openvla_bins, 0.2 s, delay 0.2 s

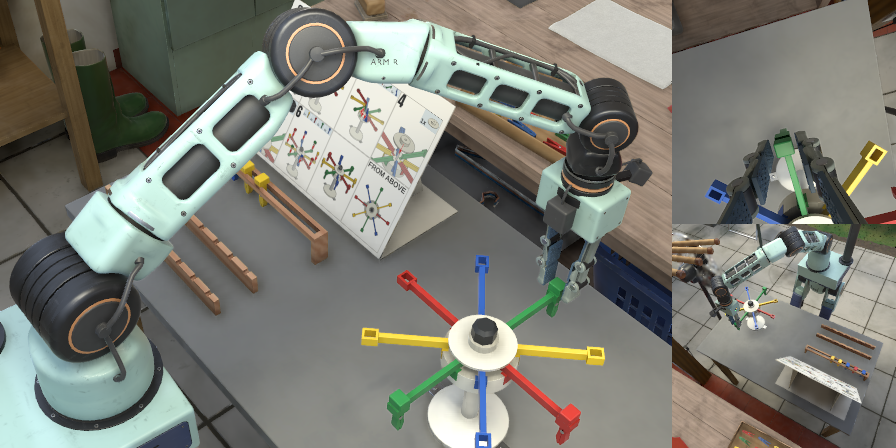R 306 74 1266, -1 71 71, 63 55 -55, 30. Base. Camera 1152, 0 -70 -71

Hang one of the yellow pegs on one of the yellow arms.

128 124 125 128 128 128 67 128 128 128
